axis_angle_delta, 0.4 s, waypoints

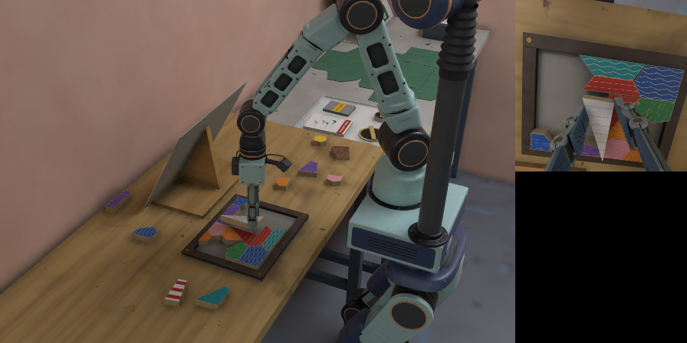R 352 163 71, 0 1 -100, -40 92 1, 42. Base. Camera -299 1390 1086, 39 -75 -54, -89 -46 -1

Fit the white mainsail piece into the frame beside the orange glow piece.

position: -0.3 -0.7 -0.2; rotation: -0.35 0.25 0.90 1.1; gripper: 3.6
base: 0.0 0.0 0.0
